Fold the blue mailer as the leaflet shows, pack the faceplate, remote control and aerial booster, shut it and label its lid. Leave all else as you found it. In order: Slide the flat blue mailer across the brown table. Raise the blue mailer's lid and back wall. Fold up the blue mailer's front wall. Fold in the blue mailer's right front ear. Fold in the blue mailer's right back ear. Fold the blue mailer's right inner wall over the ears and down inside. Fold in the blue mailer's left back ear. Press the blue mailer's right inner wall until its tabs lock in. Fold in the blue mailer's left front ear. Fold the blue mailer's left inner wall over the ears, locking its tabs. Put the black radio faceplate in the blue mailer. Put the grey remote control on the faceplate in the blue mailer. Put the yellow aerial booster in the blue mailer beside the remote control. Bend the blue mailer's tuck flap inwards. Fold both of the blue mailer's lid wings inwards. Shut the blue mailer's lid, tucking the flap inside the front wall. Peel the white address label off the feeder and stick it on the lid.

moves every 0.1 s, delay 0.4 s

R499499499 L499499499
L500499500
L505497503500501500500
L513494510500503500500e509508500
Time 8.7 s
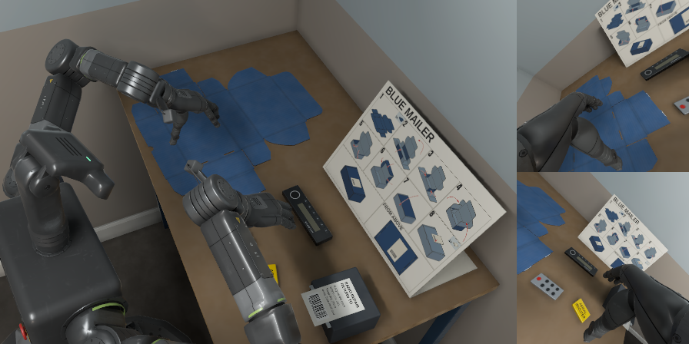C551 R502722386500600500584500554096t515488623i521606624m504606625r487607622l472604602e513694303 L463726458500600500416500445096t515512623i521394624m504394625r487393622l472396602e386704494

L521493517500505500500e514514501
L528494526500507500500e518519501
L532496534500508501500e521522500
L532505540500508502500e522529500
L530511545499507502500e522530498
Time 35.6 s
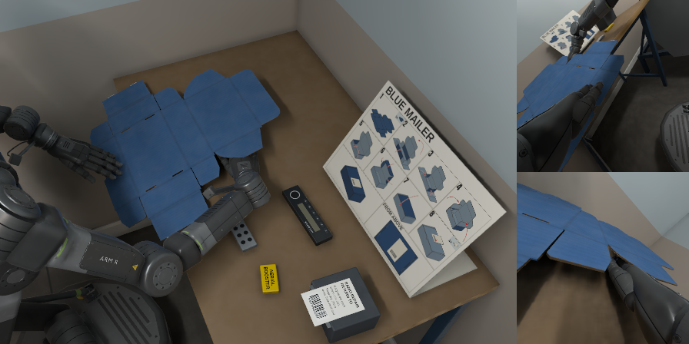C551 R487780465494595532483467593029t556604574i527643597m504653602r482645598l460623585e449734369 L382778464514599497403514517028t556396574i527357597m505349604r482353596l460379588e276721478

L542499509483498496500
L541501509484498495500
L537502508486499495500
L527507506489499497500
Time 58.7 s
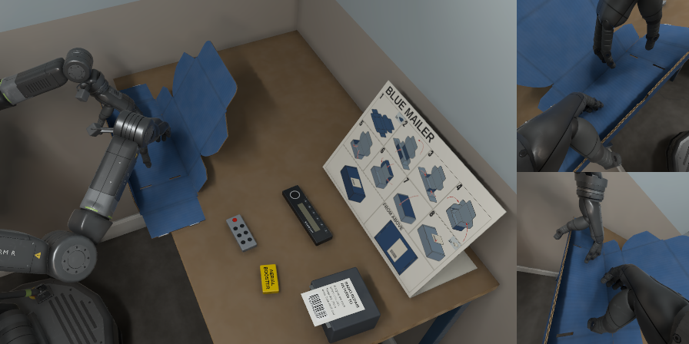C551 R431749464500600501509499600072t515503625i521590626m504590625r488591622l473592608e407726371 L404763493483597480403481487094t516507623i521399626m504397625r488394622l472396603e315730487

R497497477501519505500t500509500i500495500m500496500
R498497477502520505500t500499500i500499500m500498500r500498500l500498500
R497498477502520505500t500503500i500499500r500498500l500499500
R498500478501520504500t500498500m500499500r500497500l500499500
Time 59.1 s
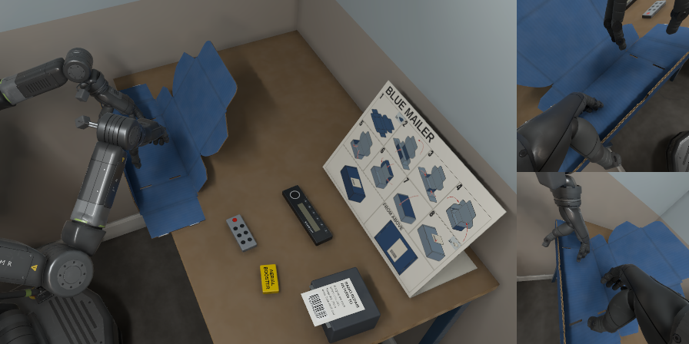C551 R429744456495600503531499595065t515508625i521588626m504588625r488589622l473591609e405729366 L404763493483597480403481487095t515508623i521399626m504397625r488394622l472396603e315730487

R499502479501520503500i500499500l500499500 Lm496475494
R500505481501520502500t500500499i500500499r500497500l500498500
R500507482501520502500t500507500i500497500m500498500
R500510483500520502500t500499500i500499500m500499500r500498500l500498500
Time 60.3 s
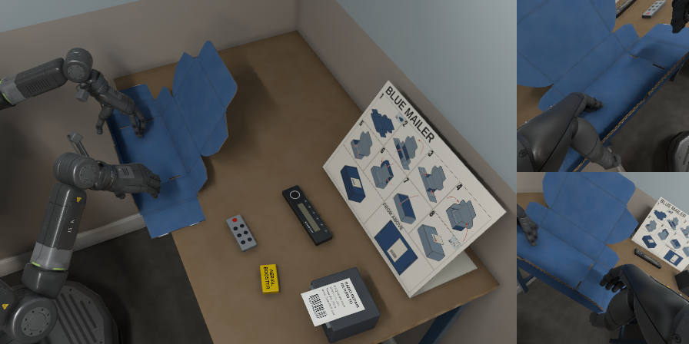C551 R426755432492598516590500543055t515512625i521582625m504582625r488583622l473585609e387743349 L404763493483597480403481487095t515507623i521399626m504396625r488394622l472396603e315730487

R529501530 Lm498497500r499500500
R520500535
R509500538t500502500e514489530 Lt500499500m501506503
R498499540e517486524 Lm502509504r497498500
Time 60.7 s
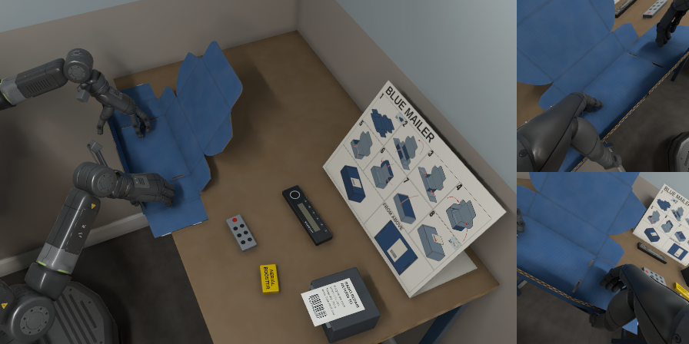C551 R435764437493598516592500540056t515511625i521582625m504582625r488583622l473585609e385744350 L404764493484597481403481487096t515508623i521399626m501374620r489394621l472396603e315730486

R488500538t501503500e517486519 Lm502513506
R484500527t502503500e510491513 Lm503517506
R484500512e502498505 Lm503520507
R495499492t502501500e501501490 Lm504524507r496496500
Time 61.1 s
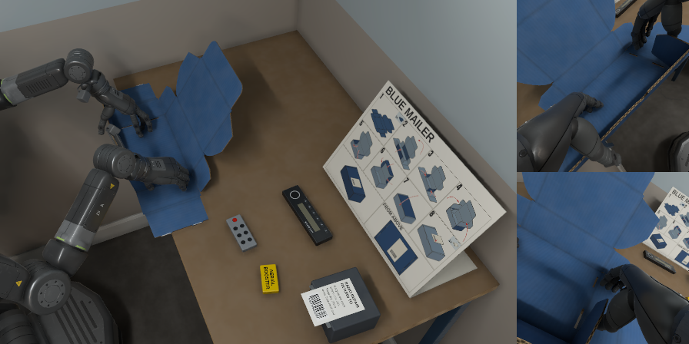C551 R441765451493598516592500540057t514510624i521582625m504582625r488583622l473585609e391740362 L404764493484597481403481487096t516507624i521399626m500373620r489395621l472396603e315730486

R512498470 Lm504527507r496495500
R526498455t501499500 Lm503529506
R530499451t501498500 Lm502531504r496495499
R535500458t500498500 Lm500528503
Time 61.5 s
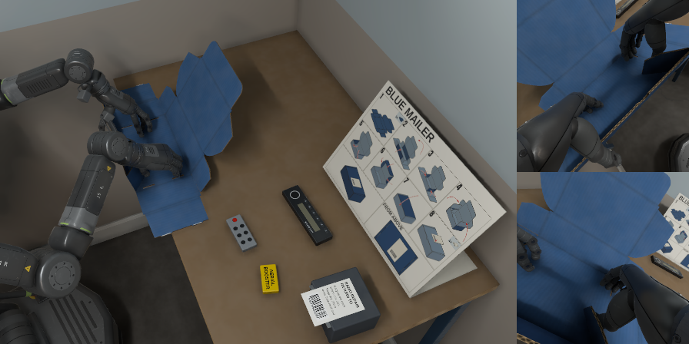C551 R435764459493598516592500540054t515514624i521582625m504582625r488583622l473585609e395736368 L405764494485597481402482487096t516508623i521399626m502376621r489397622l472396603e315730486

R544499472 Lt500498501m499522502r498495498
R552500488t499499500 Lm499501501
R555500502 Lm499486500
R544500514 Lt500500499m499484500r499499501
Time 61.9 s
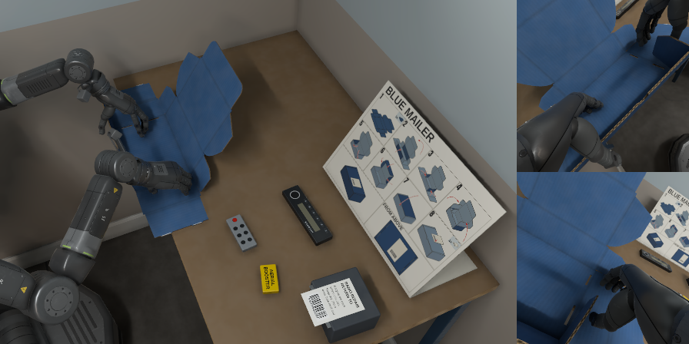C551 R444764442493598516592500540055t516513624i521582625m504582625r488583622l473585609e398736355 L405763493485597481402482487093t516508623i521398626m506400625r486395622l472396603e315730486

R522500526 Lm499481499r499500501
R497501525 Lm499479498r499501501
R480501514 Lm499478497
R470501499 Lm499477497r499501501
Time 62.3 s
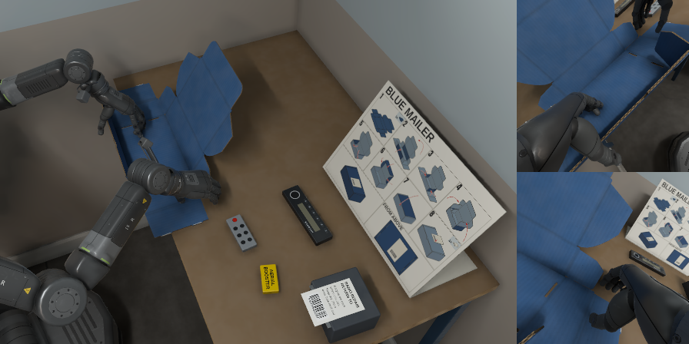C551 R465764438493598516592500540056t515512624i521582625m504582625r488583622l473585609e405731353 L404764493484597481403481487087t516507624i521398626m505411626r486391620l472396603e314730486

R465501490e488513478 Lm498477497r499502501
R463502488 Lm498478497
R461502492 Lm498478497r500503501
R464502502t500498500i500501500m500502500r500501500l500502500 Lm499478497r500504501
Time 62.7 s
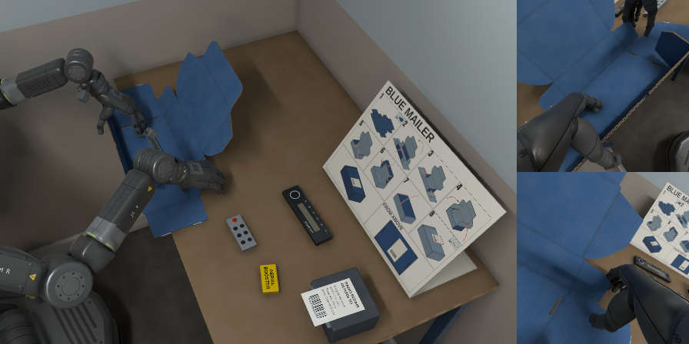C551 R462763445493598516592500540056t515512624i521582625m504582625r488583622l473585609e406729360 L404763493483597481403481487092t516507623i521398625m505403625r487391621l472396603e315730486

R470502515i500499500 Lm499478497r500504502
R477502526t500496500i500502500m500504500r500504500 Lr500504501
R484502532l500502500 Lm499481497
R490501532t500495500i500505500m500505500r500505500l500504499 Lr501502500
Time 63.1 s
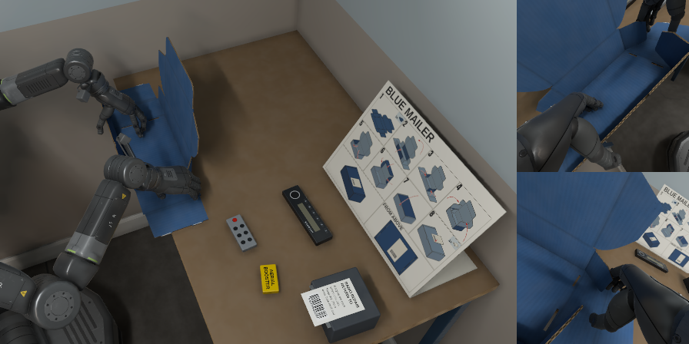C551 R445763441494598517592499540057t515511624i521584625m504582625r488583622l473585609e399736352 L404763493483597481403481487095t516507623i521398625m504397624r487392621l472396603e315730487

R493501528t500496500i501505500 Lr501499500
R495501523t501494500i501506500m500504500r500504500l500503499 Lm499487498
R495501521t502494500i501506500m500504500r500504500e503495516 Lm500490499r500498499
R496501520t502493500i501507500m500505500r500505500l500503499e505493514 Lm500494500
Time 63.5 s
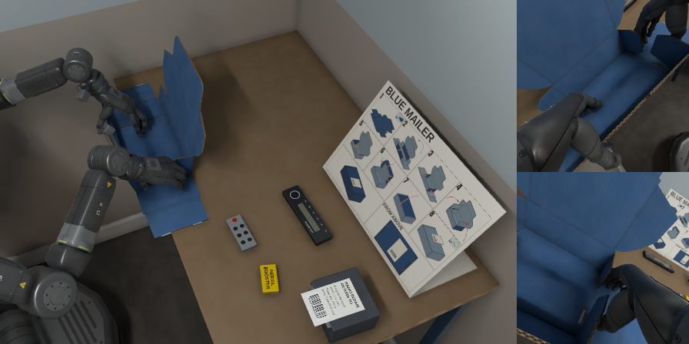C551 R438764450493598516592500540063t514508624i521586625m504586625r488587622l472588609e396737358 L404763493484597481403481487096t516508623i521398625m504390624r487396622l472396603e315730487

R497501518t503493500i501507500m500504500r500504500l500503499e503494513 Lm501497501
R498501515t502492499i501507499m500505500r500505500l500505498 Lt499499501m501499502
R499501511t502493499i500506499m500504500r500504500l500504498 Lm501501503
R500500508t502492499i500506499m500504500r500504500l500505498 Lm500503503
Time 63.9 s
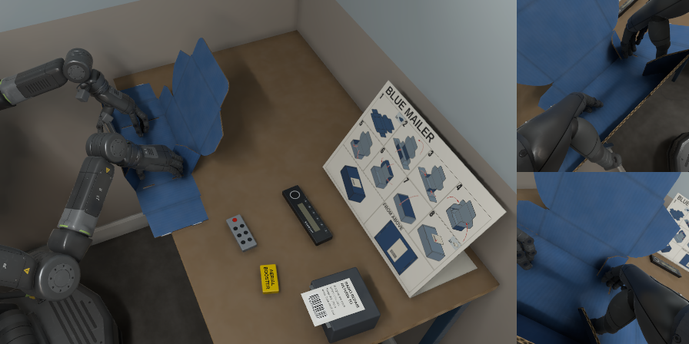C551 R435764459493598516592500540075t514502624i521593625m504591625r488592622l472592608e396736367 L404763494484597481403482487096t516508623i521398625m503384623r488395622l472396603e314730486

R501500506l500503499 Lm500504503
Ri500502500 Lm500506503
Rt500499500 Lm501507503
R504500491t499503501i500497501r500498500l500498501e506500490 Lm501509503
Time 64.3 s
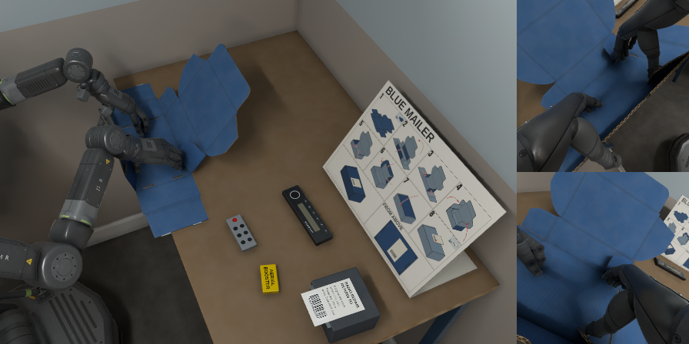C551 R433764464493598516592500540090t515494624i521601625m504597625r488597622l472597606e396735371 L404763494485597481403482486096t516509623i521398625m504385624r487394621l472396603e314730486

R507500475t499517503i500491502m500496500e509501474 Lm501510503
R512500459t500532503i499484503m500492500r500497500l500498501e509502460 Lm500511503
R517498450t501542499i499480502m500489500 Lt499498500m500512503
R518496451501501500500t501533496i499483500m500491500 Lm500513503
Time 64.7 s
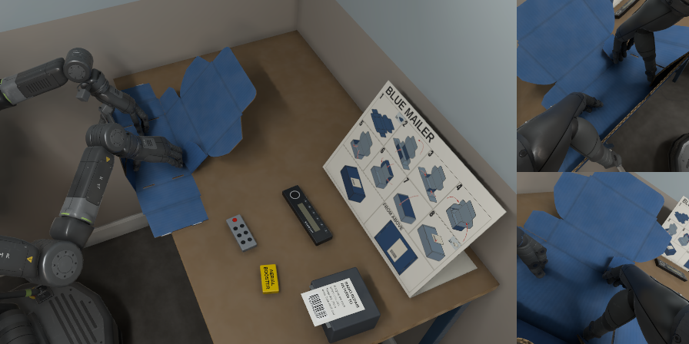C551 R433764465493598516592500540095t516490624i521602625m504599625r488599622l472599605e396734373 L405763494485597481403482486096t516508623i521397625m504387624r487394621l472396603e314730486

R517493457504503498500t501519494i500488498m500493499r500499500 Lm500514503
R512491466507505496500t499478499i501503497m500496500r500488500l500489503 Lm501515504
R506493482506504496500t498467501i501513498m500503500r500494500l500495502 Lm501516504
Rt499466501i501518499m500510500r500502500l500502499 Lm501516504
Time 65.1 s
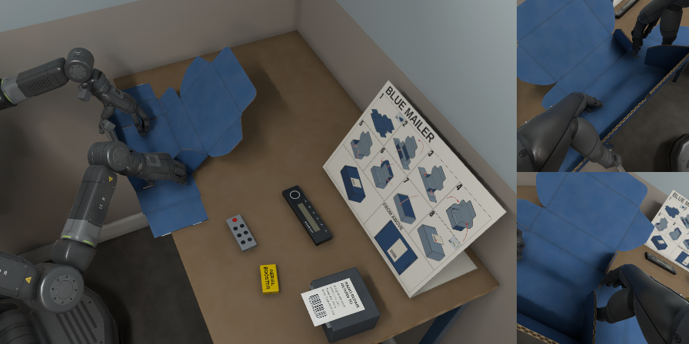C551 R439764449493598516592500540044t516527626i520583628m504589625r488596622l472597606e400735359 L405763494485597481403482487096t515508623i521397625m504389624r487394621l472396603e315730486

Rt499481500i500513500m500510500r500507500 Lm501518504
R500500501t500491500 L500500501500500500500m501519504
Lm501520504
Rr500501500 Lt501499501
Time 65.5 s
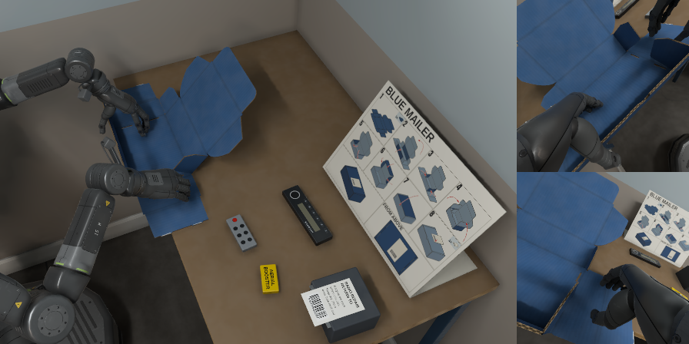C551 R443761438499597524593492535059t515512625i521585626m504587625r488589622l472591609e399736344 L405763494485597481403482487096t515508623i521397625m503389624r487394621l472396603e315729486

Lm500493499
Lm500489498
Lm499488497
Lm499490498
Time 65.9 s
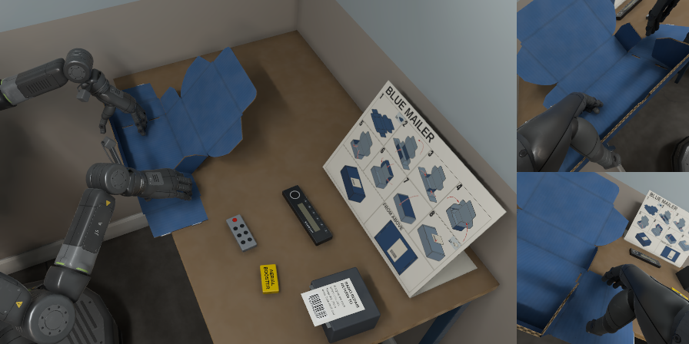C551 R443761438499597524593493535081t515499625i521595626m504595625r488595622l472596606e398736344 L406763494487597481402484486090t515507623i521397625m505407628r487394621l472396603e314730486

Lt500500499m499492498
Lm500494499
R499499499501500500500
R499496496503502498500 L497503498499500502500t499501500m500497500
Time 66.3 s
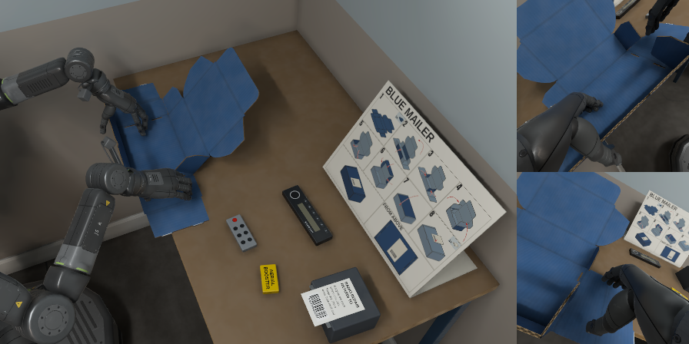C551 R443761438499597524593493535081t515499625i521595626m504595625r487595622l472596606e398736344 L405763494485597481402482486095t516507624i521397625m504397625r487394621l472396603e315730486

R499494493505504497500 L495507497498501504500
R499493493505504496500 L493511495498501506500m500498501
R499495494505503497500i500499500 L492514494498501507500t500502501m501500502
R500493491508505495500t500504500i500498500m500499500 L493515494498501507500t500503500m501502502
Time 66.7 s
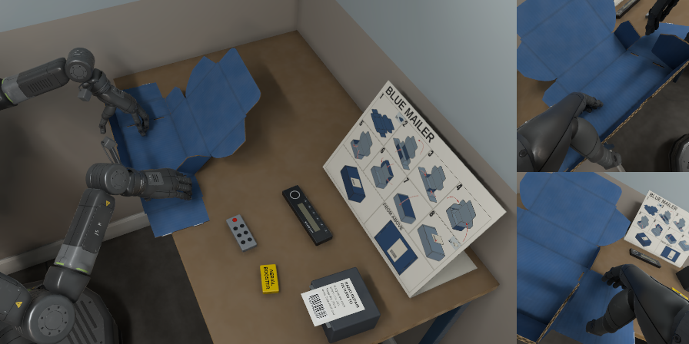C551 R443761438499597525593492535081t515499625i521595626m504595625r487595622l472596606e398736344 L405763494485597481403482486096t516507623i521397625m504393624r487394621l472396603e315730486

R501490487511508493500t500501500i500499500 Lm502505503
R501488484514510491500l500499501 Lt500501500m502507504
R500490483515510491500r500499500 L494515496497501507500t500501500m503508504
R497493482515510491500l500500501 Lm503509505
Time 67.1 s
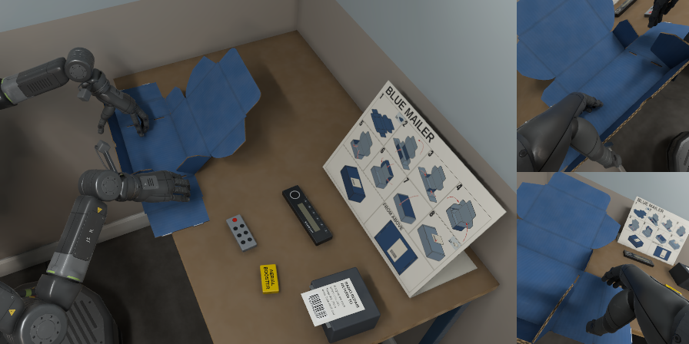C551 R443758435507594534595484527080t515500625i521594626m504595625r487595622l472596606e394738339 L404763494483597481403480487096t515510623i521397625m502388623r487394621l472396603e315729487

R494496481515510491500 Lm503510505
R490500479515510491500 Lm503512505
R487504478515511491500e445510486 L495516496t500498500m503513504
R485507477516511491500e439509491 Lm503514504
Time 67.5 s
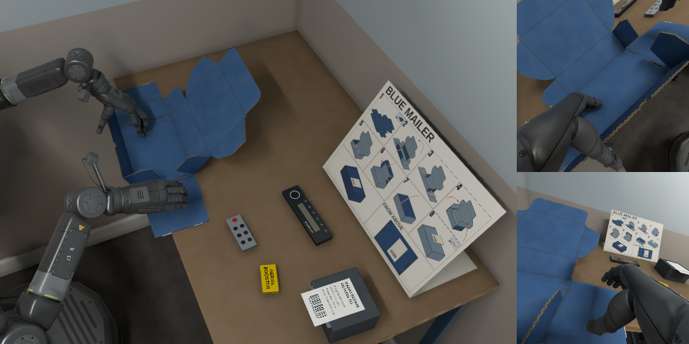C551 R444753429521585548595470512079t515500625i521594626m504594625r487595622l472595607e386741332 L404763494484597481403481486096t515513623i521397625m503388623r487394621l472396603e315730487

R483508477516511490500e432507498 Lt500498500m503515504
R482510476515511490500e431504504 Lm504516504
R482511477514510491500l500501500e443498504 Lt500501500m504516504
R486510482512508493500t500504500i500498500m500499500e465496498 Lm504517504
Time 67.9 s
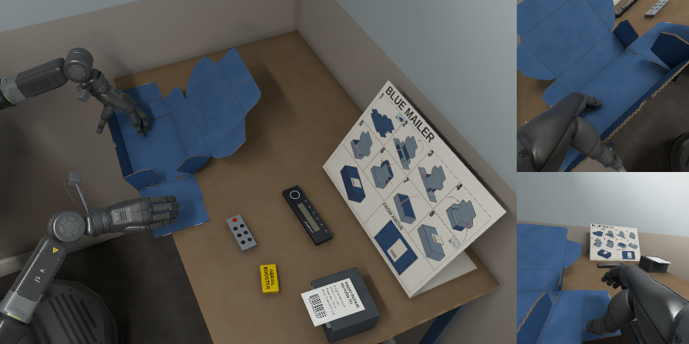C551 R439753420541567562589457487079t515500625i521594626m504594625r488594622l472594607e362746324 L405763494484597481403482486096t515511623i521397625m503389624r487394621l472396603e314729487

R490507487509506494500t500501500i500499500e485495493 Lm503518504
R495503493505504497500e497497494 Lm503520504
Rt500498500 Lm503520504
Lt500499501m502518504
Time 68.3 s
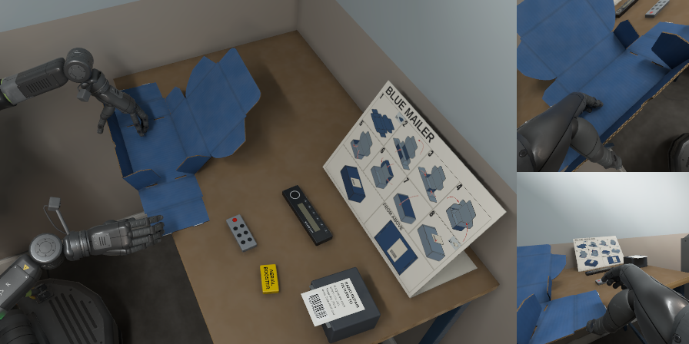C551 R433756411556550566582451468079t515500625i521594626m504594625r488594622l472595607e342746324 L405763494484597481403482486096t515511623i521397625m504389624r487394621l472396603e315730487

R501500501500500500500 Lm500515504
hold
Lt500496501m499509502
Lm499508502
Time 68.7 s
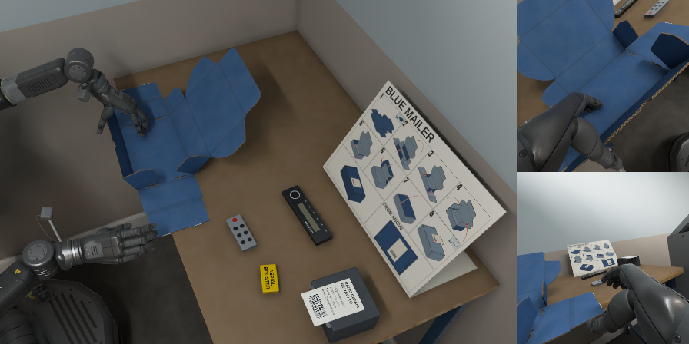C551 R431757408560544567578451462077t515501625i521593626m504593625r488594622l472595607e338745322 L405763493484597481403481487096t515513623i521397625m506397625r487394621l472396603e315729486

Lt501494502i500499500r500501500
L495516498m498508502
L496517498t500494502m497501500r500505500l500503502
L497517498t500491502i500503501m497500499r500507500l500505503
